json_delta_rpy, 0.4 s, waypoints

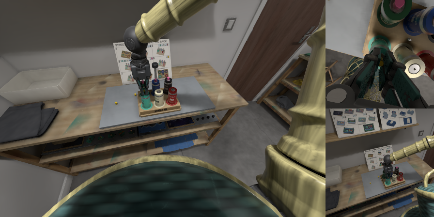R 580 78 1005, 1 0 -100, 18 -98 0, 9. Camera 127 -3 1378, 65 -2 -76, -4 -100 0

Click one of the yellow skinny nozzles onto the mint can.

{"arm": {"position": {"x": -0.1, "y": -0.3, "z": -15.0}, "rotation": {"roll": 0.0, "pitch": -0.1, "yaw": 0.0}, "grip": 0.00}}
